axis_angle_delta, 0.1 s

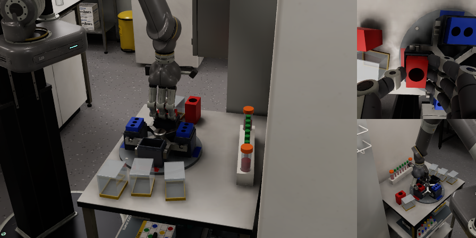R 478 200 945, -1 -1 -100, 43 -90 0, 35, tips 0 -30 175, 30 28 178, 0 29 177, -30 28 178. Base. Camera 1343 -735 1637, -57 65 -50, 76 65 -2

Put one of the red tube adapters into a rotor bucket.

position: -0.1 0.0 -0.4; rotation: 0.57 -0.80 0.16 0.2; gripper: 2.0; thumb: 0.0 1.9 -0.6; index: 0.0 -1.1 -0.3; middle: 0.0 -1.0 -0.3; ring: 0.0 -1.1 -0.3
base: 0.0 0.0 0.0
